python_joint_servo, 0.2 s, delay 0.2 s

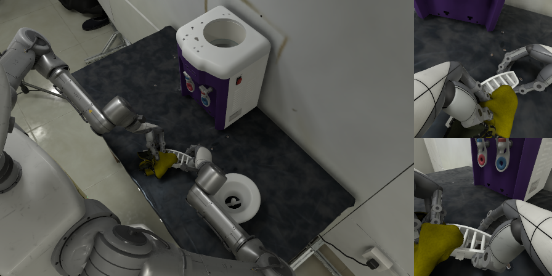R joints 33 48 -77 115 14 -31 86, 480 -27 29, -21 53 -82, 93 36 0, 40, tips 14 21 134, 25 79 136, 7 76 135, -12 72 131. L joints 52 56 -99 127 21 -41 134, 429 55 54, -35 -64 -68, -87 -6 50, 5, tips 15 -32 135, 26 -51 135, 9 -54 137, -11 -43 127. Torso joints 755. Base. Camera 100 -424 1088, 41 32 -85, 64 -77 1
right.servo_j([0.577, 0.832, -1.346, 2.005, 0.251, -0.537, 1.504])
right.gripper.move(0.040)
right.move_thumb(0.014, 0.021, 0.134)
right.move_index(0.025, 0.079, 0.136)
right.move_middle(0.007, 0.076, 0.135)
right.move_ring(-0.012, 0.072, 0.131)
left.servo_j([0.913, 0.979, -1.721, 2.222, 0.373, -0.711, 2.332])
left.gripper.move(0.005)
left.move_thumb(0.015, -0.032, 0.135)
left.move_index(0.026, -0.051, 0.135)
left.move_middle(0.009, -0.054, 0.137)
left.move_ring(-0.011, -0.043, 0.127)
torso.move(0.755)
base.move(0.000, 0.000, 0.000)

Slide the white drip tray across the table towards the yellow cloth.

right.servo_j([0.580, 0.833, -1.347, 2.005, 0.255, -0.537, 1.504])
right.gripper.move(0.025)
right.move_thumb(0.016, 0.041, 0.130)
right.move_index(0.024, 0.068, 0.133)
right.move_middle(0.007, 0.070, 0.133)
right.move_ring(-0.011, 0.070, 0.130)
left.servo_j([0.942, 1.002, -1.724, 2.159, 0.444, -0.631, 2.274])
left.gripper.move(0.000)
left.move_thumb(0.021, -0.074, 0.117)
left.move_index(0.019, -0.032, 0.125)
left.move_middle(0.005, -0.041, 0.129)
left.move_ring(-0.011, -0.048, 0.129)
